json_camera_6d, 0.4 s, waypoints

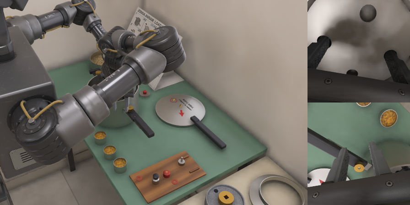R -126 20 1241, -3 78 62, -99 -12 10, 35. L -182 22 1506, -5 76 65, 84 -31 44, 96. Base. Camera 988, 3 -78 -62
{"right": {"position": [-0.126, 0.020, 1.241], "rotation": [-0.157, 0.610, -0.777, -0.987, -0.122, 0.104], "gripper": 0.035}, "left": {"position": [-0.182, 0.022, 1.506], "rotation": [-0.534, -0.567, 0.627, 0.844, -0.312, 0.436], "gripper": 0.096}, "base": [0.000, 0.000, 0.000]}

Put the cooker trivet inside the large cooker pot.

{"right": {"position": [-0.126, 0.019, 1.241], "rotation": [-0.157, 0.609, -0.777, -0.987, -0.122, 0.104], "gripper": 0.035}, "left": {"position": [-0.183, 0.024, 1.508], "rotation": [-0.534, -0.566, 0.628, 0.844, -0.313, 0.436], "gripper": 0.101}, "base": [0.000, 0.000, 0.000]}
